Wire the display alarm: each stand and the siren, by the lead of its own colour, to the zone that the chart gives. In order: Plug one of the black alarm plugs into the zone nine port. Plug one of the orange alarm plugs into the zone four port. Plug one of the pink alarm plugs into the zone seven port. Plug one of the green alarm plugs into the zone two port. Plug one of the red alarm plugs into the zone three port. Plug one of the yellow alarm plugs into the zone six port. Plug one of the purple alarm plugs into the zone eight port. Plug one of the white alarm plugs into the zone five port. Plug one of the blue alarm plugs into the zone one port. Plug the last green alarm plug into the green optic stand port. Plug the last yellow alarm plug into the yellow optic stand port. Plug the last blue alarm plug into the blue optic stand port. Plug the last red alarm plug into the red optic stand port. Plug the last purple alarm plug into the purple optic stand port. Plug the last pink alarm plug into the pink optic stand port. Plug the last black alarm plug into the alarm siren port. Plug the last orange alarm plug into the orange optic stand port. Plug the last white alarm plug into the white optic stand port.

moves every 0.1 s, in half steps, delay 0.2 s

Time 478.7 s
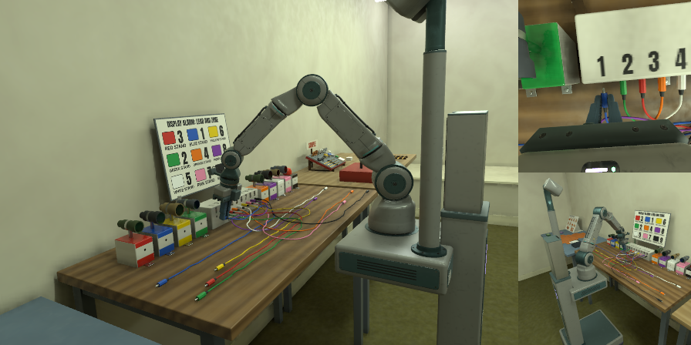C511 R462600569478597514552500586010e544490546

R487500508
R487502508
R484500509
R483500511
R482500511
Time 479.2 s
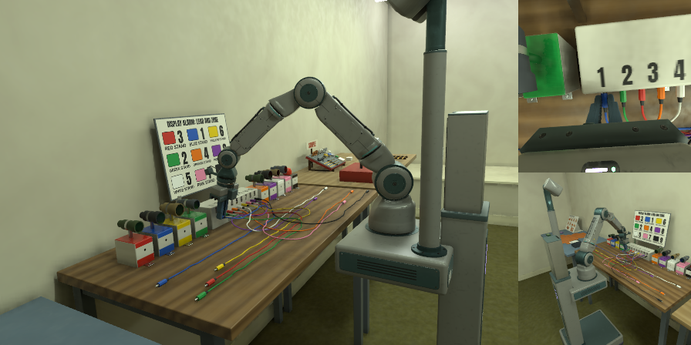C511 R460600571479597513552500585010e542492547

R482500511
hold
hold
R492500504
R497500501
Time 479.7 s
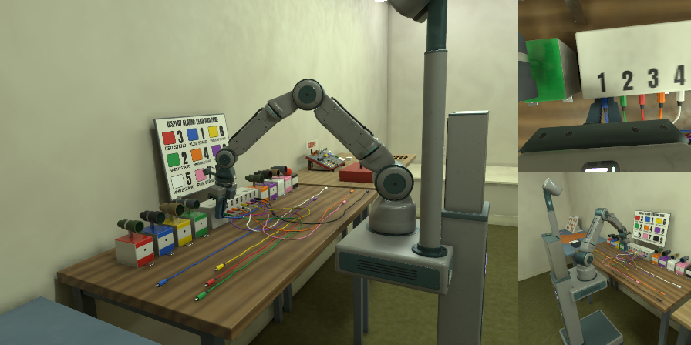C511 R458600572480597513552500586010e541493548

R500500500
R503500499
hold
hold
R503500499500500500510
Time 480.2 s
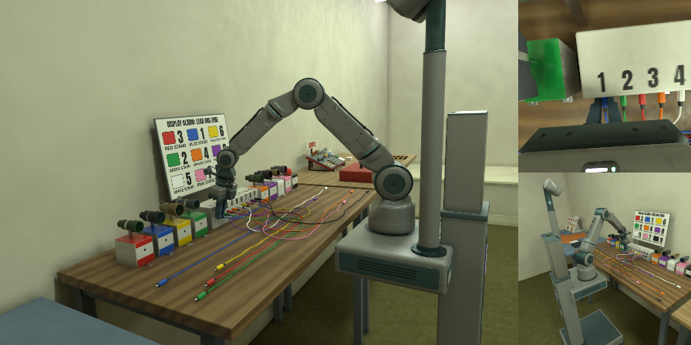C511 R458600572478597513552500586010e542493547

R503500499500500500509
R503498499
hold
R505490498
R511474493
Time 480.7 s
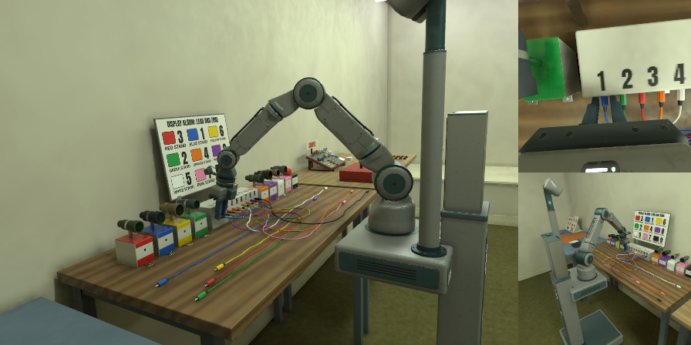C511 R459600572478597514552500586019e542492547

R519450481500496500500
R529428463500488500500
R528430438499478502500
R519450407499470502500
R505476386502464501500
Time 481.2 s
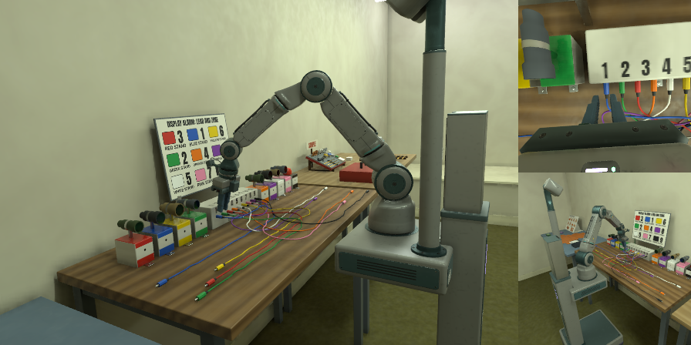C511 R462589568477596513548500588019e549486545

R498492377502458501500
R494500375499456502500
R494502375499454502500
R494504375499450502500
R495504378499450502500
